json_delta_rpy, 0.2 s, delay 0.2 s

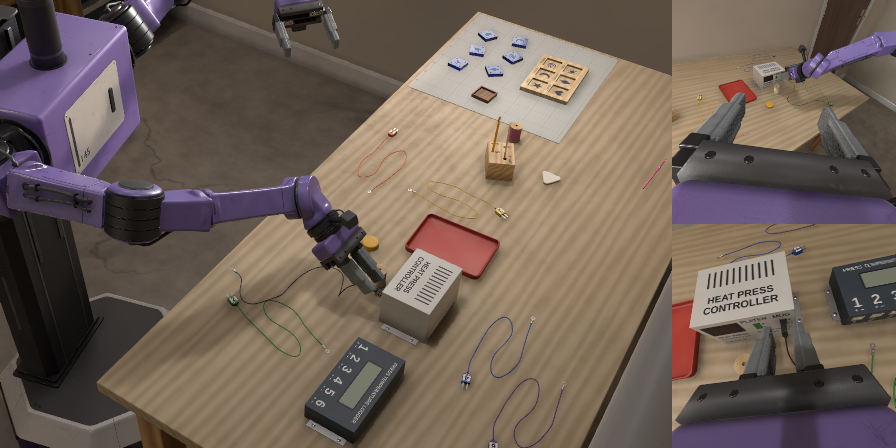R 719 -81 78, 75 -20 -63, -26 -96 0, 26. L 466 315 311, 56 -78 -29, -82 -57 -3, 94. Base. Camera 928 -1169 1275, -18 70 -69, 96 29 4

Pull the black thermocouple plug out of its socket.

{"right": {"position": {"x": 1.3, "y": -0.3, "z": -0.8}}}
